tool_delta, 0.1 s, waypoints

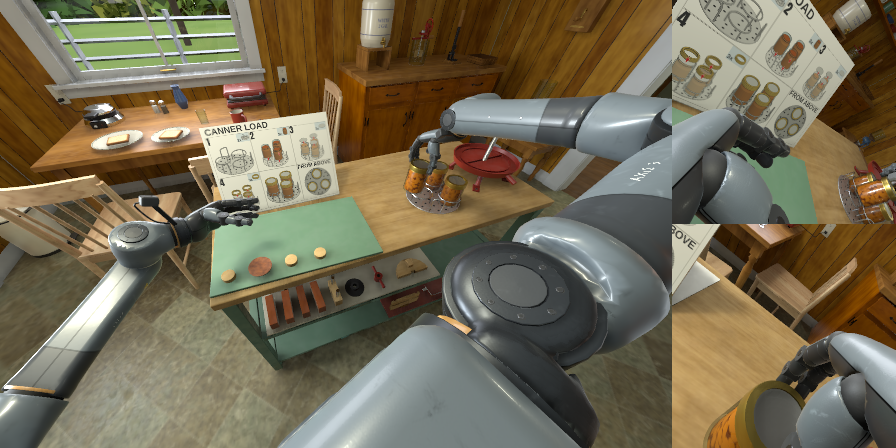R 279 390 646, -2 100 -1, -36 0 93, 64, tips 16 6 124, 27 87 125, 6 85 124, -14 43 56. L -213 380 405, 98 12 15, 18 -31 -93, 88, tips 17 6 124, 28 -98 126, 6 -99 124, -17 -99 121. Base. Head -37 46. Camera 564, 0 72 69, 100 0 0

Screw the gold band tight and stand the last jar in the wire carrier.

R450508518500499500485t503533495i499483499m499484497r500500500 L500500500500500500499t500499500i500496498r500500500 B500500500 E502500
